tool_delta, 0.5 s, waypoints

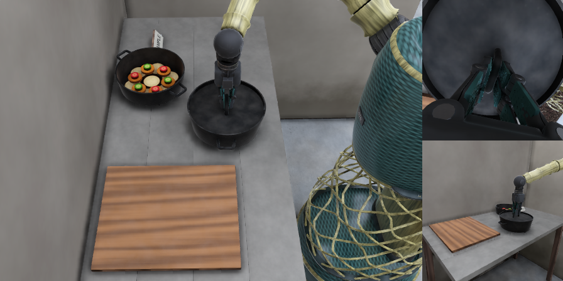R 52 1063 1043, 0 100 0, 100 0 -1, 15. Base. Camera 1993, 0 78 63, 100 0 0

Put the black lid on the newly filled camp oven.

R500500500500501500530 B500500500
